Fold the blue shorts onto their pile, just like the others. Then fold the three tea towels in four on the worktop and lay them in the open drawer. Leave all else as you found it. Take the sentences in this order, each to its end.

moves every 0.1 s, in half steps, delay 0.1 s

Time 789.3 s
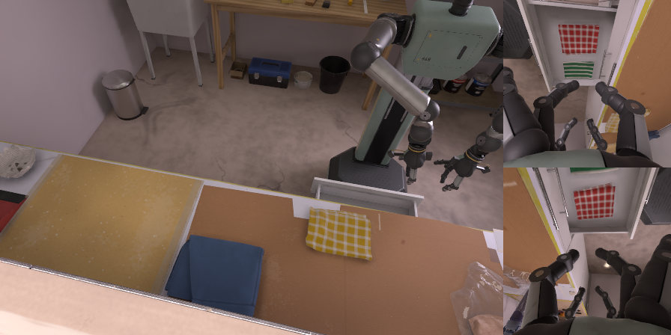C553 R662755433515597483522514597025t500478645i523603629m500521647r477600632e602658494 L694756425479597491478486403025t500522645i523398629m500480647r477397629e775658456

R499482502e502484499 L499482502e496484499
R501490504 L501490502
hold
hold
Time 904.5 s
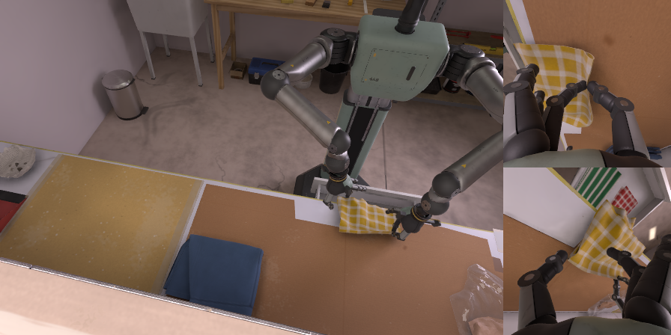C553 R587755406526596493585480548061t500460645i523603629m500538646r477600631e520666464 L635766378485599507478503402000t500509646i523423645m500494648r477422645e702664413

R496504530500530492500
R498504530500530492500
R498504530500528494500
R500504529500528494500
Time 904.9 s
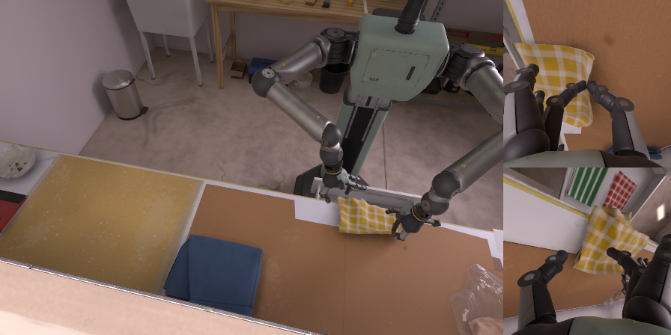C553 R586756411529595487592476530061t500460645i523603629m500538646r477600631e515669470 L635766378485599507478503402000t500509646i523423645m500494648r477422645e702664413

R501506531502530491500
R501510531502528491500
R500510529500528492500
R503510530500528494500
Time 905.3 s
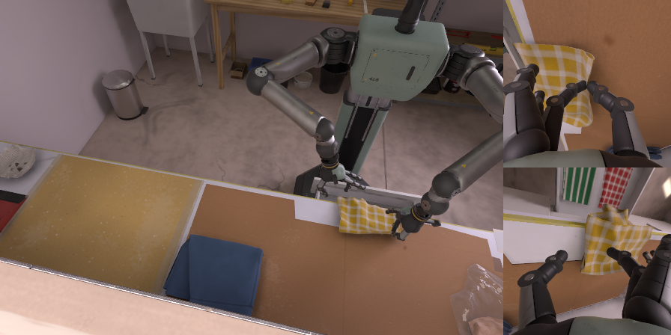C553 R586758417531593481595470509061t500460645i523603629m500538646r477600631e510672477 L635766378485599507478503402000t500509646i523423645m500494648r477422645e702664413

R505510530500528494500
R505510526500524494500
R503510524500522494500e491506517
R504508520499518496500
